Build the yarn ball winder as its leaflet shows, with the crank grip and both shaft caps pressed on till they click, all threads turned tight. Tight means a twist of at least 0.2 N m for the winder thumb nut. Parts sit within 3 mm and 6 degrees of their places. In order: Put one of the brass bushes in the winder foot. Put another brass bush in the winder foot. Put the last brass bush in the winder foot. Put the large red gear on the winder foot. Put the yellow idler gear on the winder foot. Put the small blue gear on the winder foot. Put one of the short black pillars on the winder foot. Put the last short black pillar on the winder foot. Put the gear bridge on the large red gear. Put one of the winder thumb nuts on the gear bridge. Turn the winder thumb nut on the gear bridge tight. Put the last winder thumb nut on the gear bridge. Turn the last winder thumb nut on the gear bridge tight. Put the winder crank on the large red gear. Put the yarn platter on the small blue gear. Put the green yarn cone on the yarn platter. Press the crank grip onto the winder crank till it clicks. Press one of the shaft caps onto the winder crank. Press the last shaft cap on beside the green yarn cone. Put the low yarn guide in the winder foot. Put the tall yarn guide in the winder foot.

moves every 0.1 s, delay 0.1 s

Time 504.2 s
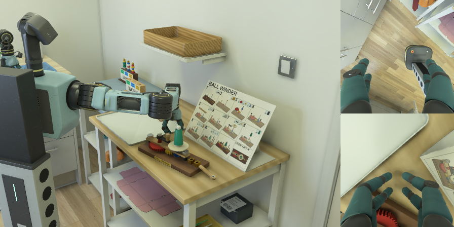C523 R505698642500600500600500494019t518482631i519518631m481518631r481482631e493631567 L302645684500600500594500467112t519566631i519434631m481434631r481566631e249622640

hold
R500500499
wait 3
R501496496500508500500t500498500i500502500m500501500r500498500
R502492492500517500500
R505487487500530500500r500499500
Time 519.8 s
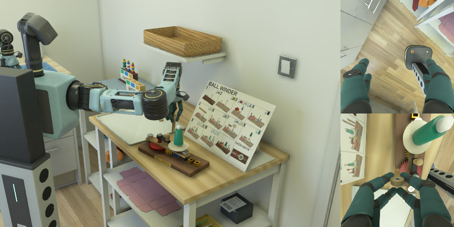C523 R506667619494599490433489426010t518487631i519513631m481506631r481492631e489624553 L302645684500600500594500467112t519566631i519434631m481434631r481566631e249622640

R559488435501498513500
R552497430501498513500
R543507427501499513500
R533517428500499511500
R524525433500499509500
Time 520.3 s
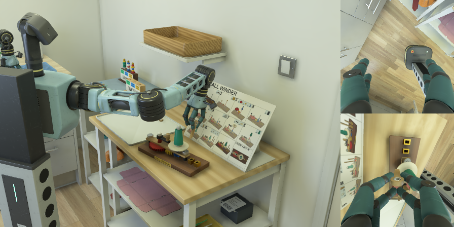C523 R527664594476597493438479425010t518487631i519513631m481506631r481492631e486622547 L302645685500600500594500467112t519566631i519434631m481434631r481566631e249622640

R516529445
R510531457
R505527472
R502522483499500500500
R500514491
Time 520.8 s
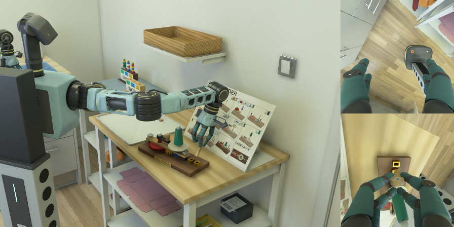C523 R532675576470595493440475424010t518487631i519513631m481506631r481492631e483621542 L302645684500600500594500467112t519566631i519434631m481434631r481566631e249622640

hold
hold
hold
R499500500
hold
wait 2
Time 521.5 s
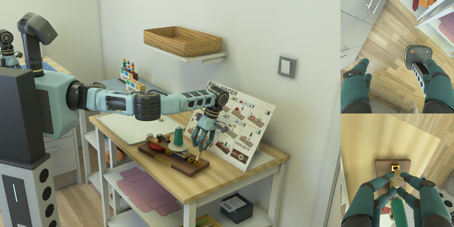C523 R533678575470595492440475424010t518487631i519513631m481506631r481492631e483621542 L302645684500600500594500467112t519566631i519434631m481434631r481566631e249622640

R499499500
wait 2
R500500499502500502500
R502501498505500505500
R503503496507500507500
R504503496507500507500
R503504496505500505500
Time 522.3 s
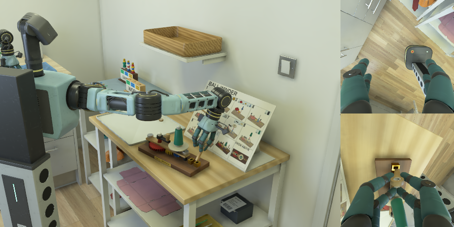C523 R533678575466594496441475423010t518487631i519513631m481506631r481492631e484621543 L302645684500600500594500467112t519566631i519434631m481434631r481566631e249622640

R501504498
R500504499
R499504499
R499502499
hold
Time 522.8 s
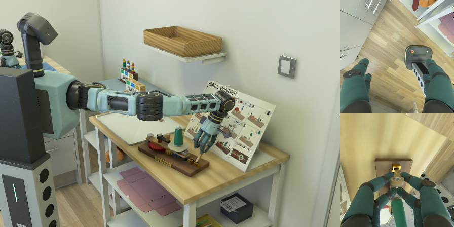C523 R534680574462593500442476422010t518487631i519513631m481506631r481492631e485622545 L302645684500600500594500467112t519566631i519434631m481434631r481566631e249622640

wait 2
R500500500499502500500
R501501500
R501501500499503499500
R501501499499502498500
hold
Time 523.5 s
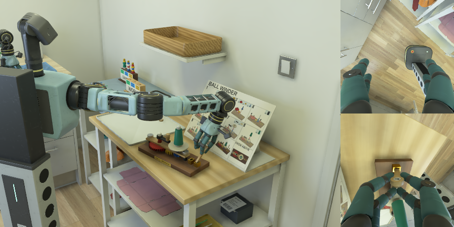C523 R534680574462593499440475424010t518487631i519513631m481506631r481492631e485622545 L302645684500600500594500467112t519566631i519434631m481434631r481566631e249622640

R500500499500501498500
R498499500500501496500
R495499501499501493500
R493499501498501490500
R492499501498502489500
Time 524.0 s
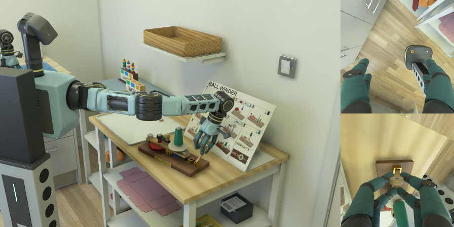C523 R534681574466594499438477425010t518487631i519513631m481506631r481492631e484621543 L302645684500600500594500467112t519566631i519434631m481434631r481566631e249622640

R492500500498502488500
R492501501499502488500
R492501501499501488500
R492501501499501489500
R493500500500501492500
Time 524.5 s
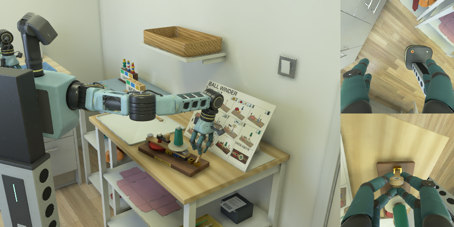C523 R532681575481598497434485427010t518487631i519513631m481506631r481492631e478619536 L302645684500600500594500467112t519566631i519434631m481434631r481566631e249622640

R496500500500501495500
hold
hold
hold
hold
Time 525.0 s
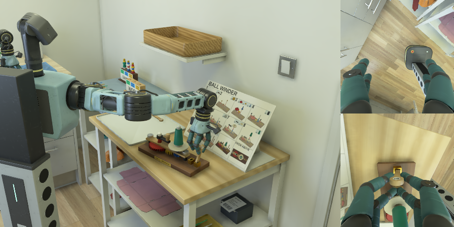C523 R531681575488599497432490427010t518487631i519513631m481506631r481492631e475617533 L302645684500600500594500467112t519566631i519434631m481434631r481566631e249622640

R500500499500499502500
R502499499500499504500
R505499499501498508500
R507499498501498511500
R508500498501498513500
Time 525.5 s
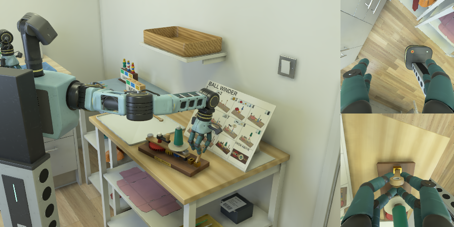C523 R532681575482598497434486426011t518487631i519513631m481506631r481492631e478618535 L302645684500600500594500467112t519566631i519434631m481434631r481566631e249622640

R508500498501498513500
R507500499501498509500
hold
R502499500
hold
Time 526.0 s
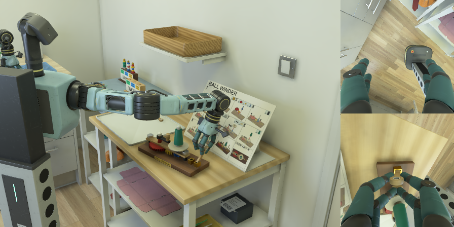C523 R534681574471596498438479425011t518487631i519513631m481506631r481492631e482620541 L302645684500600500594500467112t519566631i519434631m481434631r481566631e249622640

hold
hold
R500500499
R499501499
R498501499501500498500
R497501500500500497500
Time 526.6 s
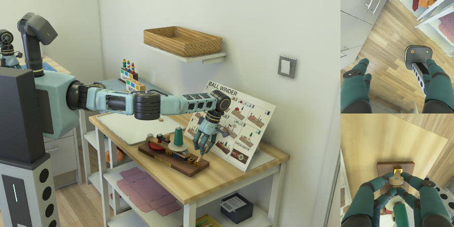C523 R534681574471596498438479425011t518487631i519513631m481506631r481492631e483620541 L302645684500600500594500467112t519566631i519434631m481434631r481566631e249622640

hold
R498500500500500498500
hold
hold
hold
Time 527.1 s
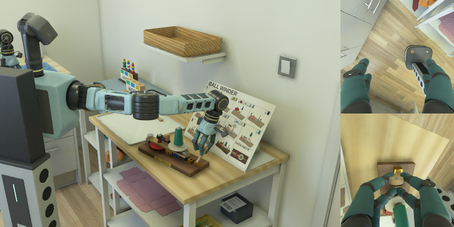C523 R534681574474596498437481425011t518487631i519513631m481506631r481492631e482620540 L302645684500600500594500467112t519566631i519434631m481434631r481566631e249622640

R498499500500501497500
R496499500500501493500
R494499500499502487500
R491500501499503483500
R489500501498503481500e475492474
R488501502499503480500e475494475
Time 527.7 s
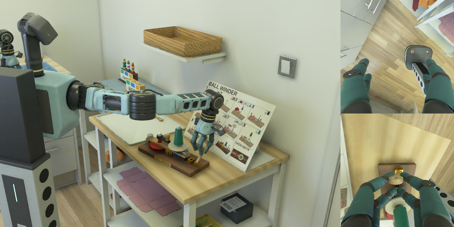C523 R533682574486599497433489426011t518486631i519513631m481506631r481492631e476617534 L302645684500600500594500467112t519566631i519434631m481434631r481566631e249622640

R488501502499502481500
R489502501499501482500
R490503501499501485500
R492503501500501488500
R494502500500500492500
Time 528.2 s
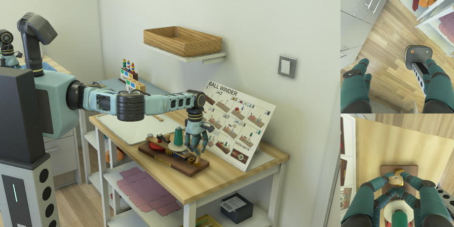C523 R529683575510599495431503428011t518486631i519513631m481506631r481492631e468615527 L302645684500600500594500467112t519566631i519434631m481434631r481566631e249622640

R497501500
hold
hold
hold
R499502500500500498500
R498504500500500496500
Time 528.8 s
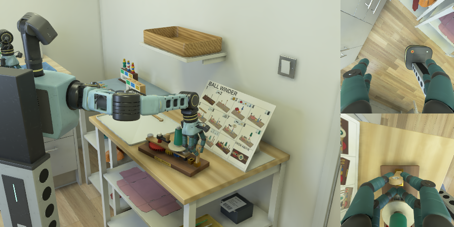C523 R528683575515599495431507428011t518486631i519513631m481506631r481492631e467614526 L302645684500600500594500467112t519566631i519434631m481434631r481566631e249622640

R497506500500500496500
R497507500500500496500
R497507500
R498507500500500498500
hold
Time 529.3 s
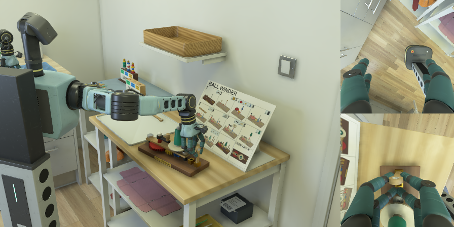C523 R528685575519598495431510428011t518486631i519513631m481506631r481492631e465614525 L302645684500600500594500467112t519566631i519434631m481434631r481566631e249622640

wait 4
Rt500502499r500502499
Rt500501500i500499500m500499500r500501500
Rt500499500i500501500m500501500r500499500
Rt500497500i500504500m500503500r500497500
Rt500495500i500505500m500505500r500495500
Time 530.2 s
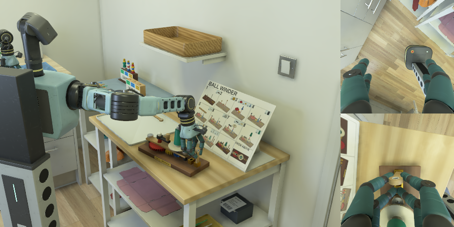C523 R527686575520598495431510428013t518485631i519514632m481506631r481491631e465614525 L302645684500600500594500467112t519566631i519434631m481434631r481566631e249622640

Rt500489500i500511500m500516500r500487500
Rt500493500i500507500r500488500
hold
Rr500495500
hold
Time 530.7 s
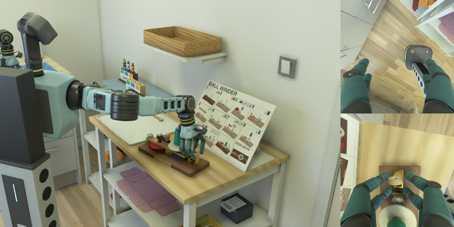C523 R527686575520598495431510428030t518476631i519523632m481522631r481479631e465614525 L302645684500600500594500467112t519566631i519434631m481434631r481566631e249622640

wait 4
R500498500
R500490499
R500481499
R500473499
R500469500500499500500
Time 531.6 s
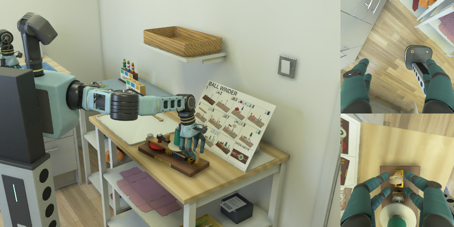C523 R528684575520598495431510428030t518476631i519523632m481523631r481477631e465613524 L302645684500600500594500467112t519566631i519434631m481434631r481566631e249622640

R501471505500496500500e500501500
R502475510500492500500e503502502
R504477518500486501500
R505476526500479502500
R505471540500469502500
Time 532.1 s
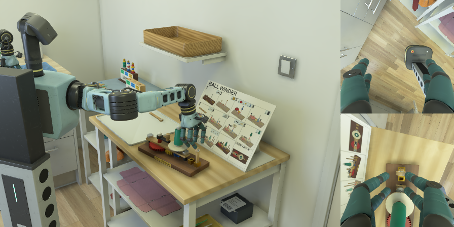C523 R528674577520598496436510424030t518476631i519523632m481523631r481477631e465613525 L302645684500600500594500467112t519566631i519434631m481434631r481566631e249622640

R503469554500459503500
R497473567499451503500
R489481576499447504500e538513536
R480493579499444504500e537516539
R472504579498444503500
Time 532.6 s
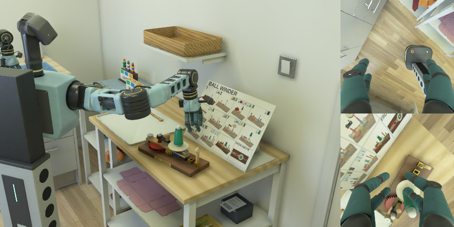C523 R529664597516599505482508402030t518476631i519523632m481523631r481477631e475615533 L302645684500600500594500467112t519566631i519434631m481434631r481566631e249622640

R466513577498443503500
R463520576498443502500
R462525574497443502500
R462528574497443502500
R463529574497443502500
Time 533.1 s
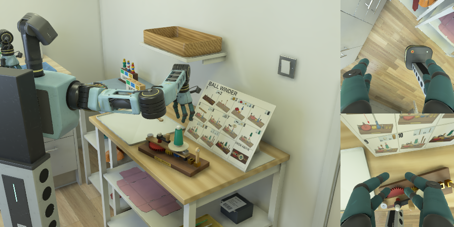C523 R517669627506599509553505415030t518476631i519523632m481523631r481477631e488622551 L302645684500600500594500467112t519566631i519434631m481434631r481566631e249622640

R464529575497444501500
R466527576497444500500e511527576
R467525577497445499500
R468522579497446498500
R469520580497446497500
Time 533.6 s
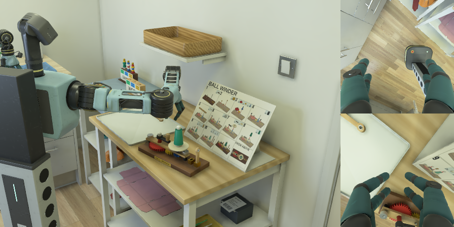C523 R504679656498600506596503472030t518476631i519523632m481523631r481477631e494632577 L302645685500600500594500467112t519566631i519434631m481434631r481566631e249622640

R469520580497447497500
R470519579498449497500
R471520574499457497500
R473521567500466497500
R477521555500479497500
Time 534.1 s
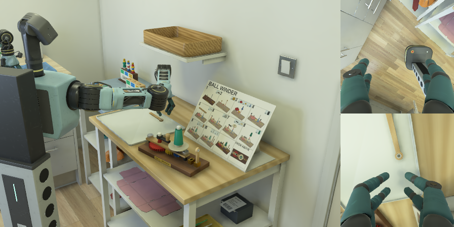C523 R492687686498600500592502539030t518476631i519523632m481523631r481477631e486638610 L302645685500600500594500467112t519566631i519434631m481434631r481566631e249622640

R481522543
R487520530
R492517518501499499500
R497512509
hold
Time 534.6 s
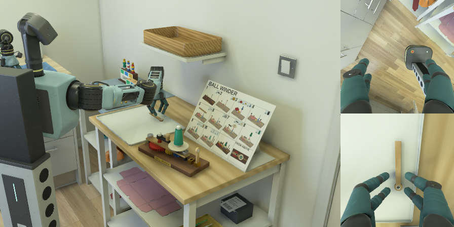C523 R485695702500600499583501555030t518476631i519523632m481523631r481477631e473639627 L302645685500600500594500467112t519566631i519434631m481434631r481566631e249622640

hold
hold
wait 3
R501499498
R501499497
hold
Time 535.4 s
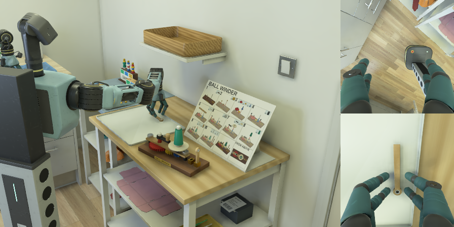C523 R485697704500600500583500555030t518476631i519523632m481523631r481477631e472639628 L302645685500600500594500467112t519566631i519434631m481434631r481566631e249622640

hold
hold
hold
R500506499501499500500t500506500i500495499m500495500r500505500
R500512499
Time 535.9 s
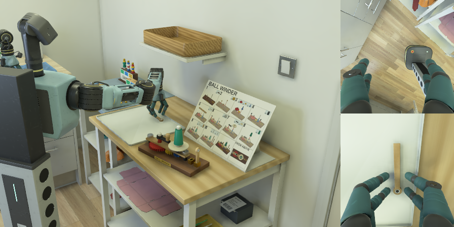C523 R485697703500600500583500555030t518477631i519523632m481523631r481477631e473640628 L302645685500600500594500467112t519566631i519434631m481434631r481566631e249622640

R500515498t500502500i500498500m500499500r500502500
R500513498t500506498i500489497m500491497r500509497
R500509498t500501500i500498500m500499500r500501500
hold
Ri500503501
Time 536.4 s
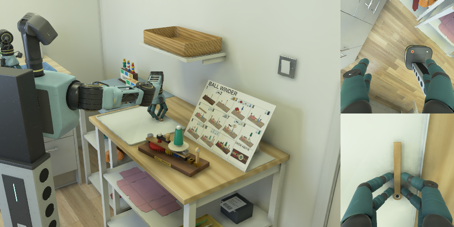C523 R485702703500600500583500556015t518484631i519515630m481516630r481484630e473641627 L302645685500600500594500467112t519566631i519434631m481434631r481566631e249622640

hold
Rt500498500
hold
Rt500504500i500496500m500496500r500504500
Rt500504500
Ri500495500m500496500
Rt500504500i500495500m500496500r500504500
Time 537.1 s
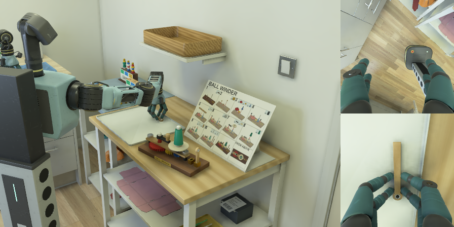C523 R485702703500600500583500556012t518486631i519515631m481515631r481485631e473641627 L302645685500600500594500467112t519566631i519434631m481434631r481566631e249622640

Rt500499500i500501500m500496500
Rt501500500i500498500m500499500r500501500
Rt500503499i500494498m500495498r500505498
hold
Rm500495498
R501501499
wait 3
R500496499
R501491498
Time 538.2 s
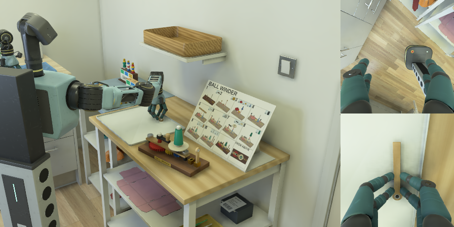C523 R485702703500600501583500556010t518487631i519513631m481513631r481487631e472641627 L302645685500600500594500467112t519566631i519434631m481434631r481566631e249622640

R502481494
R504472486499500500500
R509467468498500499500
R514467450
R518475433497499498500
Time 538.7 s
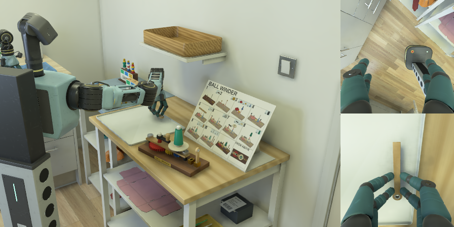C523 R486695700500600500583500556010t518487631i519513631m481513631r481487631e476639624 L302645685500600500594500467112t519566631i519434631m481434631r481566631e249622640

R520485424
R520497423496499499500
R519507429
R516516441497500499500
R513521454497500499500
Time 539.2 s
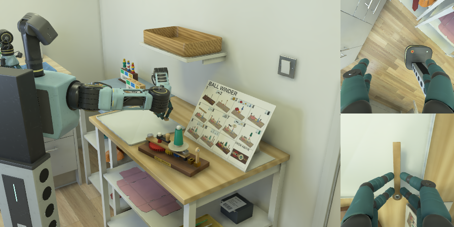C523 R493690675503600498582499557010t518487631i519513631m481513631r481487631e490638600 L302645684500600500594500467112t519566631i519434631m481434631r481566631e249622640

R508522470
R504520482
R502513491
hold
R500502498
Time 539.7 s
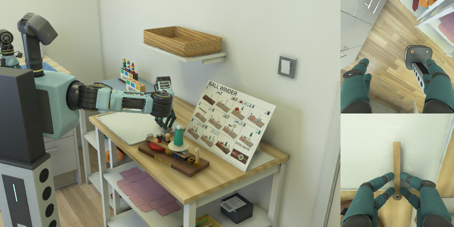C523 R496697663504600495582500557010t518487631i519513631m481513631r481487631e493638589 L302645685500600500594500467112t519566631i519434631m481434631r481566631e249622640

hold
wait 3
R499500500
hold
hold
hold
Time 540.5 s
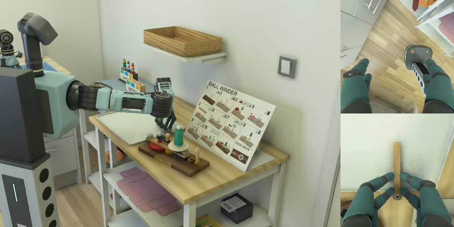C523 R496698663504600495582500557010t518487631i519513631m481513631r481487631e493638589 L302645685500600500594500467112t519566631i519434631m481434631r481566631e249622640

hold
R500502500499500501500
R500505500498500501500
R499507500
R499507500
hold
R500502499
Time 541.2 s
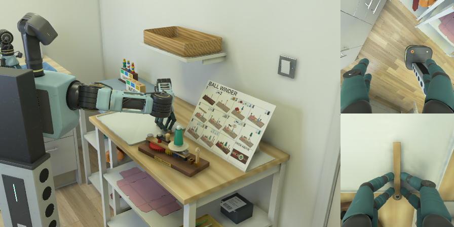C523 R496700663503600493582502557010t518487631i519513631m481513631r481487631e492639591 L302645685500600500594500467112t519566631i519434631m481434631r481566631e249622640

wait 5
R500500498
hold
hold
R500500499
hold
hold
Rt500502499i500498499m500498499r500502499
Rt500501500i500501500m500501500r500501500
Rt500498500i500502500m500502500r500498500
Rt500495500i500504500m500504500r500496500
Rt500495500i500504500m500504500r500495500
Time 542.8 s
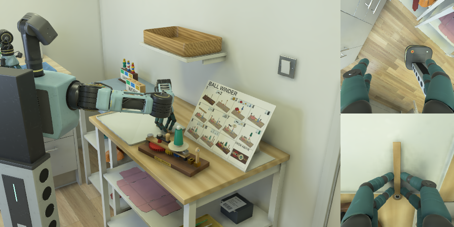C523 R496700663503600493582502557012t518486631i519514631m481515631r481486631e492639591 L302645685500600500594500467112t519566631i519434631m481434631r481566631e249622640

Ri500504500m500504500
hold
Rt500499500
Ri500501500r500499500
hold
R500495499
R500487499
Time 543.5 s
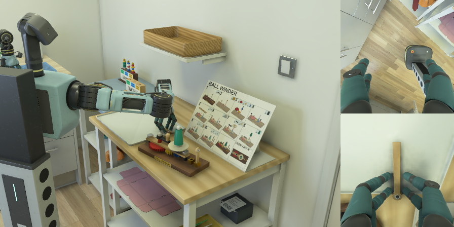C523 R496700663503600493582502557022t518481631i519519631m481519631r481481631e492639591 L302645685500600500594500467112t519566631i519434631m481434631r481566631e249622640

R503480495
R507477489502500501500
R512482481504500502500
R516492476506500503500
R515503476506500502500
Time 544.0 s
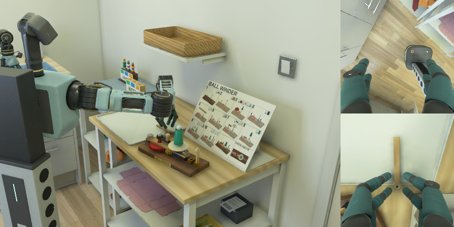C523 R499694660502600495582501557022t518481631i519519631m481519631r481481631e493637587 L302645685500600500594500467112t519566631i519434631m481434631r481566631e249622640

R511510481
R506511488503499501500
hold
hold
R500501499500500500500
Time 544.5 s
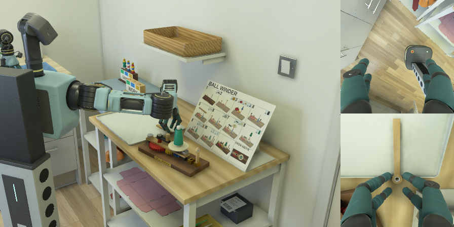C523 R502697654500600500582500557022t518481631i519519631m481519631r481481631e494635579 L302645685500600500594500467112t519566631i519434631m481434631r481566631e249622640

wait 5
R499499500
hold
hold
hold
hold
R499505499
R499510498
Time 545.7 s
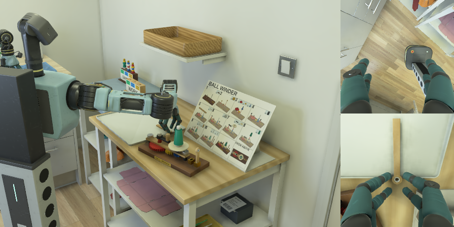C523 R502697655500600500582500557022t518481631i519519631m481519631r481481631e494635579 L302645685500600500594500467112t519566631i519434631m481434631r481566631e249622640

R499513498
R499512499
R500509499
R500505499
hold
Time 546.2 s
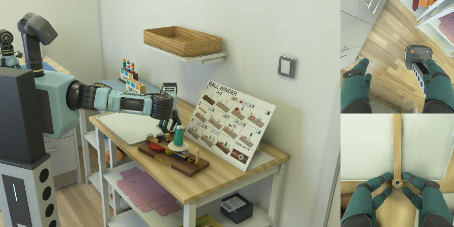C523 R502701654500600500582500557022t518481631i519519631m481519631r481481631e494636579 L302645685500600500594500467112t519566631i519434631m481434631r481566631e249622640

hold
hold
Rt500505500i500495500m500495500r500504500
hold
Rt500505500i500495500m500495500r500504500
Rt500505500i500495500m500495500r500504500
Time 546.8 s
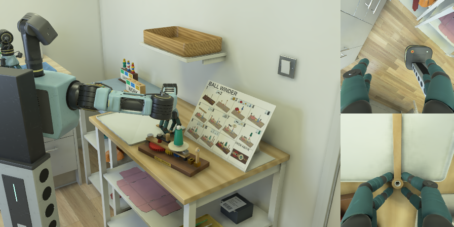C523 R502702654500600500582500557014t518485631i519515631m481515631r481484631e494636579 L302645685500600500594500467112t519566631i519434631m481434631r481566631e249622640

Rt500505500i500495500m500495500r500504500
Rt501500500i500499500m500495500r500504500
Rt500499499m500495500r500504500
Rm500495500r500504500
Rm500495500r500504500
